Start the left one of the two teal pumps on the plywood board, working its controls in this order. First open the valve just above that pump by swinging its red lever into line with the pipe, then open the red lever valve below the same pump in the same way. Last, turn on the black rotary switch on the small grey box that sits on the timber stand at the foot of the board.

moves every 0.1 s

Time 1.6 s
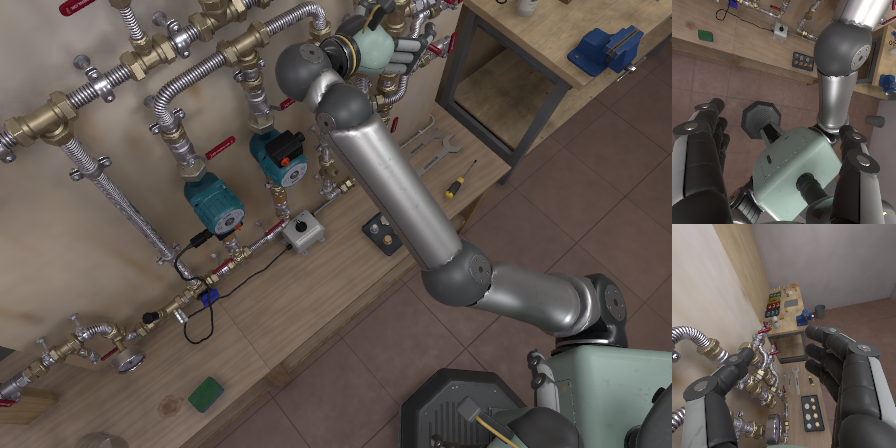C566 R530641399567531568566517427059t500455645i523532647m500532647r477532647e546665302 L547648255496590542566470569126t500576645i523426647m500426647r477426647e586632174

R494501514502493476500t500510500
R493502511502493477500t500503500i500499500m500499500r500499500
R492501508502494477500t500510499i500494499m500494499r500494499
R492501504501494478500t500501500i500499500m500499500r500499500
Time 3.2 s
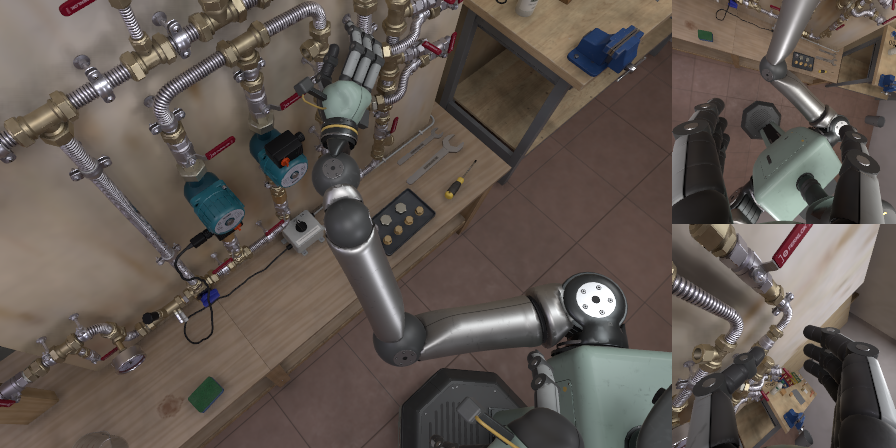C566 R506650398508482598567428481045t500468645i523530646m500531646r477531646e531721289 L547648255496590542566470569126t500576645i523426647m500426647r477426647e586632174

R478515488502483484500e503538511
R479515488503485484500e504535514
R478517486503485484500e506534512
R479519485503485484500
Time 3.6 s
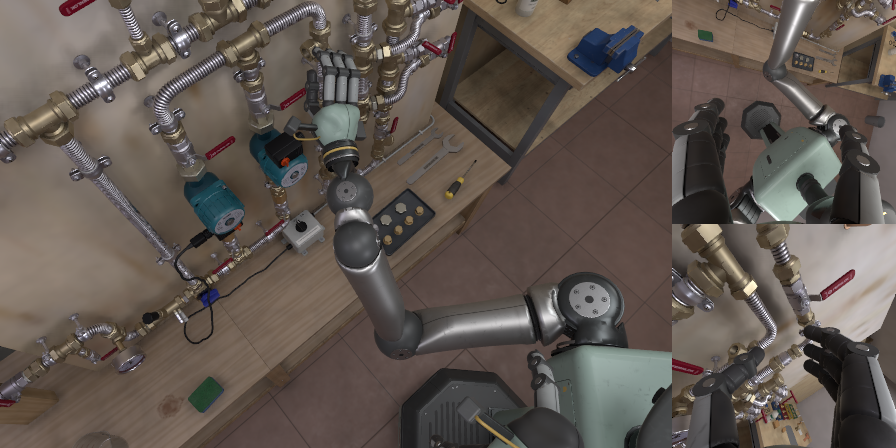C566 R494658391476479595549413493045t500468645i523530646m500530646r477531646e533736294 L547648255496590542566470569126t500576645i523426647m500426647r477426647e585632174

R480520485504485484500e507525501
R480521484504485484500e508527509
R480522485505485484500e508525511
R479523485506484485500e510526505
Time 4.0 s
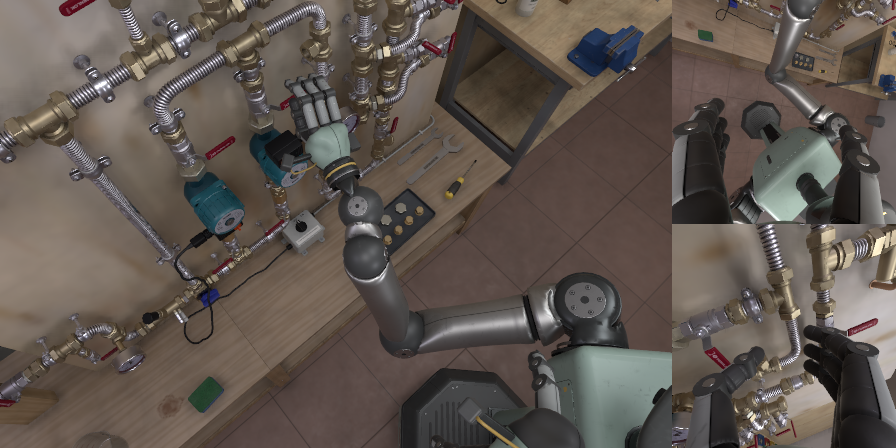C566 R484668384451482585527404495045t500468645i523530646m500531646r477531646e536748296 L547648255496590542566470569126t500576645i523426647m500426647r477426647e586632174

R479524484507483485500
R480525483509482484500
R481526483510482484500
R483526482510483484500
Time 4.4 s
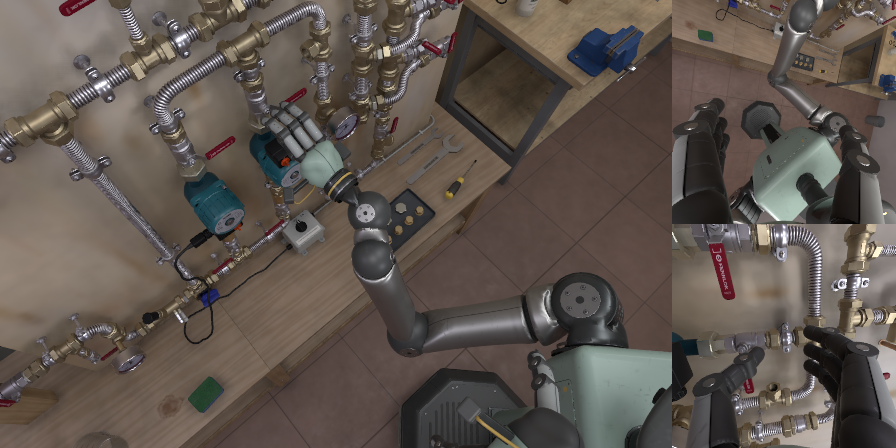C566 R474679377428486567507401486045t500468645i523530646m500531646r477531646e541758298 L547648255496590542566470569126t500576645i523426647m500426647r477426647e586632174

R484527481510483484500
R484529480510484485500
R484527482508486487500
R485522484506488489500
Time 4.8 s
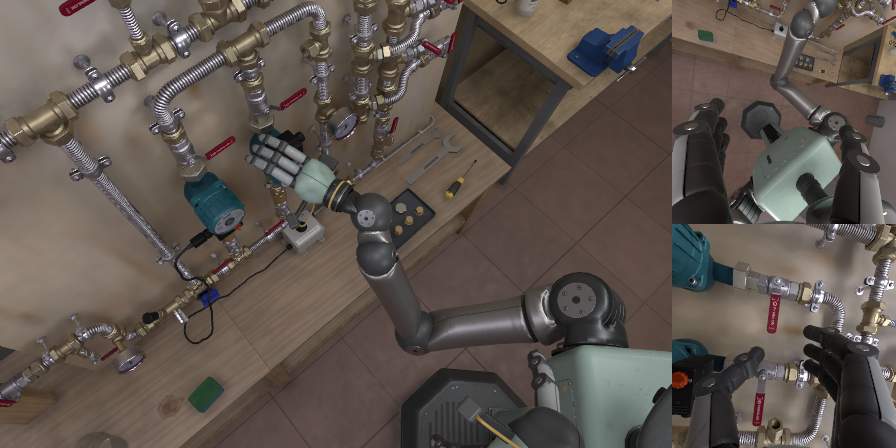C566 R466692369413495548490404472045t500468645i523530646m500531646r477531646e547767300 L547648255496590542566470569126t500576645i523426647m500426647r477426647e586632174

R488516487503491491500
R493509491502495495500
R498503496501498498500
hold
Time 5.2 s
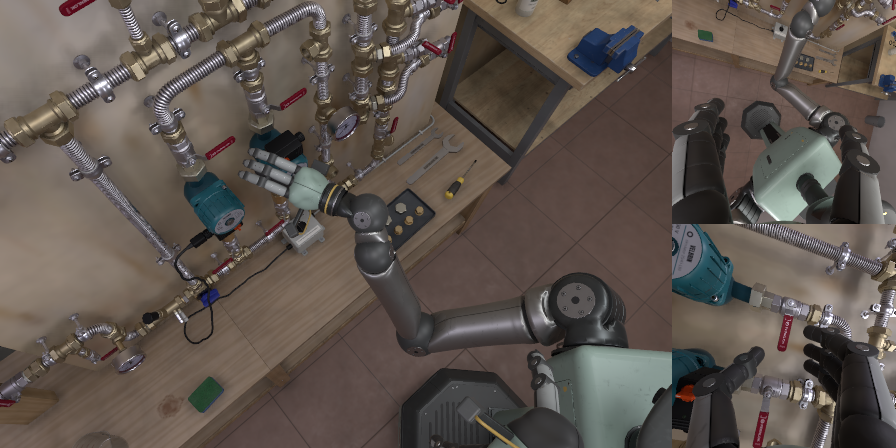C566 R463696365409500542485406469045t500468645i523530646m500531646r477531646e548768300 L547648255496590542566470569126t500576645i523426647m500426647r477426647e586632174

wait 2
R501498499
R498497501
R487495507
R477493514e487482500
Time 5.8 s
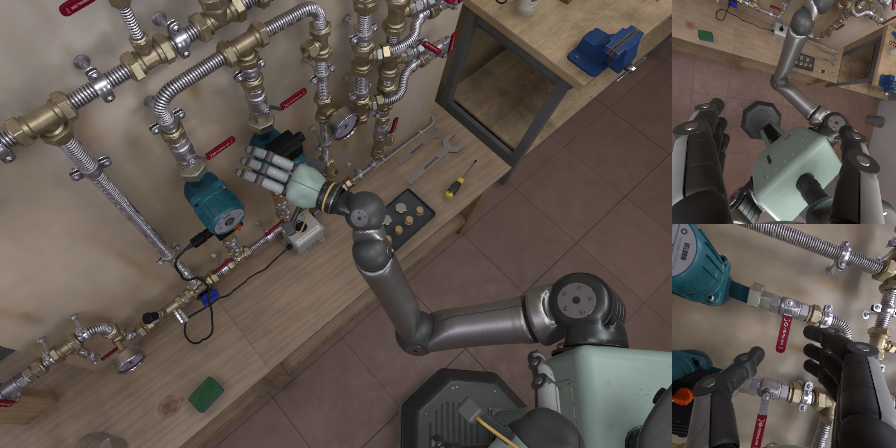C566 R460695367409500542485406469045t500468645i523530646m500531646r477531646e546766301 L547648255496590542566470569126t500576645i523426647m500426647r477426647e586632174

R475493518
R478495518
R483496517
R488497515
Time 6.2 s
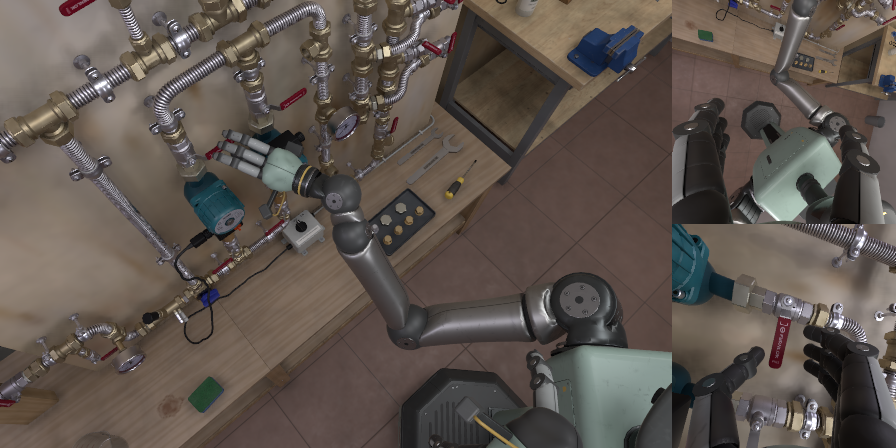C566 R451693374409500542485406469045t500468645i523530646m500531646r477531646e541759303 L547648255496590542566470569126t500576645i523426647m500426647r477426647e585632174

R491498511
R494497507
R497491503501500500500
R500485499503500499500
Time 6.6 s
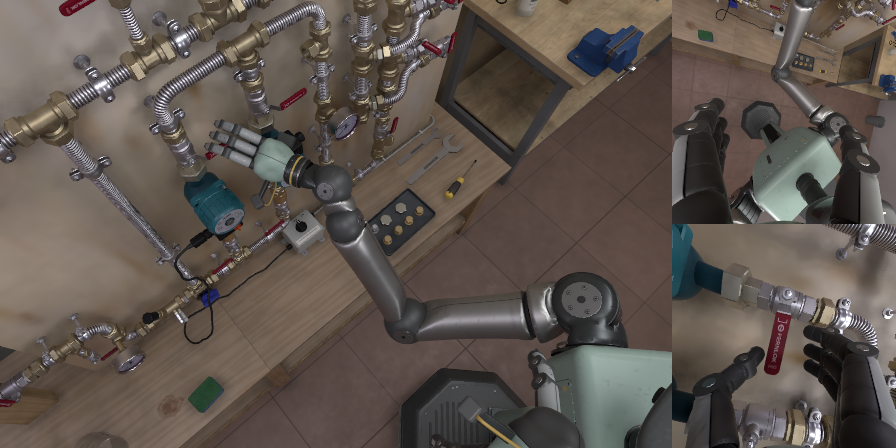C566 R446691379409500542485406468045t500468645i523530646m500531646r477531646e540755305 L547648255496590542566471569126t500576645i523426647m500426647r477426647e585632174

R500480496507500497500
R500475493511500495500
R499470491514500494500t500506499
R498470489515500494500t500512499e496486517
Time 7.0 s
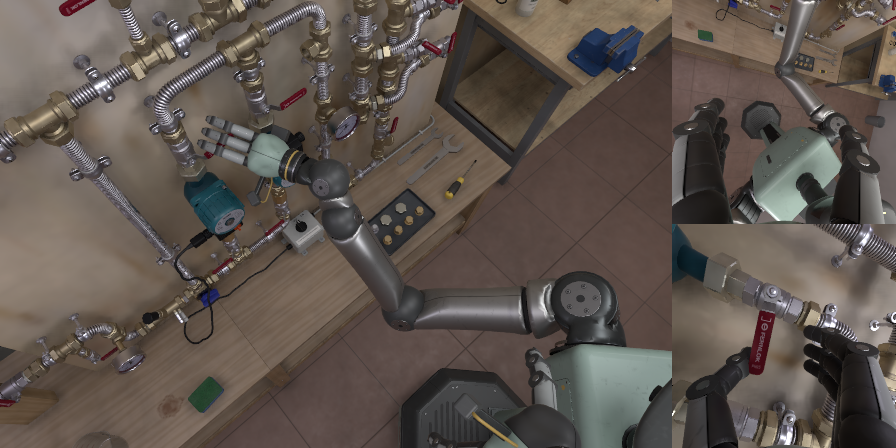C566 R445684377409501542478413456055t500457645i523530646m500530646r477531646e539753312 L547648256496591542566471569126t500576645i523426647m500426647r477426647e585632174

R495472486516500494500t500515499
R491473483517499494500t500517499
R489478481516499493500t500519498
R486480478516499493500t500521498
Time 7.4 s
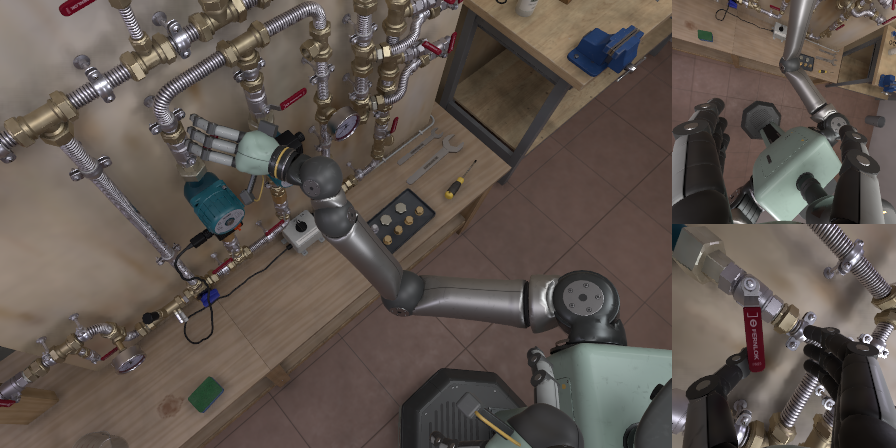C566 R441676373410500543471427438055t500458645i523530646m500531646r477531646e538748318 L547648256496591542566471569126t500576645i523426647m500426647r477426647e586632174

R484484476516500493500t500522497
R482488474516500493500t500523497 L501500496
R480492471515499493500t500523496 L501500495
R480497470515499493500t500523496
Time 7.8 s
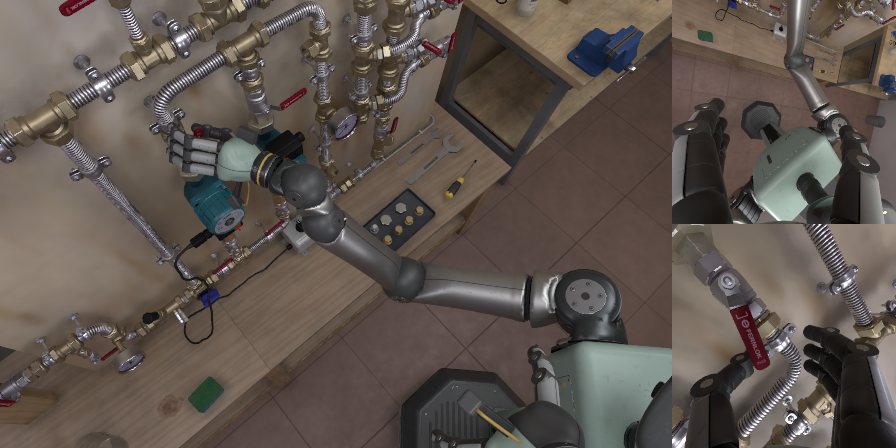C566 R435672367410500543464445424049t500464646i523530646m500531646r477531646e538744323 L548648257496591542567471569126t500576645i523426647m500426647r477426647e586632174

R482501470514499493500
R484504471512499493500t500522495 L500500494
R488504474509499495500
R493504477505499497500
